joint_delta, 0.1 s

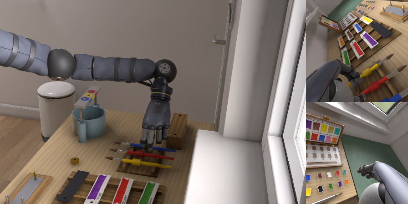R joints 103 9 -94 115 -114 93 -74, 437 61 1019, 0 0 -100, 100 0 0, 96, tips 15 -12 123, 21 106 124, 4 106 125, -13 107 122, -28 104 102. L joints -14 61 41 53 89 -96 -96, 289 686 822, 0 0 -100, -68 73 0, 22, tips 15 -28 124, 24 -65 125, 7 -65 125, -10 -40 67, -22 -39 60. Torso joints 672. Base. Camera 1062 119 1411, -73 54 -42, 58 82 4

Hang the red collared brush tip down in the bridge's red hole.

R500500500500500500500500 L519495477473496510479499t500499500i500501500m500502500r500500499l500500500 B500500500
